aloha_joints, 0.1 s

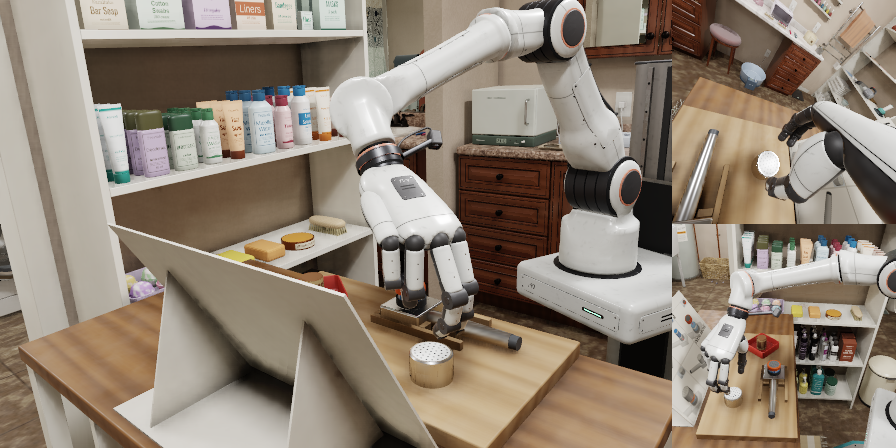R joints -9 27 83 15 83 -118, 617 211 128, 0 0 -100, 1 100 0, 72, tips 21 20 177, 34 113 178, 9 113 178, -14 57 94, -30 56 84. Torso joints 432. Base. Camera 982 779 446, -37 -88 -28, -91 40 -6
[-0.149, 0.463, 1.443, 0.260, 1.443, -2.061, 0.53, 0.021, 0.020, 0.177, 0.034, 0.113, 0.178, 0.009, 0.113, 0.178, -0.014, 0.057, 0.094, -0.030, 0.056, 0.084, 0.432, 0.000, 0.000, 0.000]

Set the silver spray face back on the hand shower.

[-0.146, 0.459, 1.450, 0.269, 1.437, -2.064, 0.53, 0.021, 0.020, 0.177, 0.034, 0.113, 0.178, 0.009, 0.113, 0.178, -0.014, 0.057, 0.093, -0.030, 0.056, 0.084, 0.432, 0.000, 0.000, 0.000]
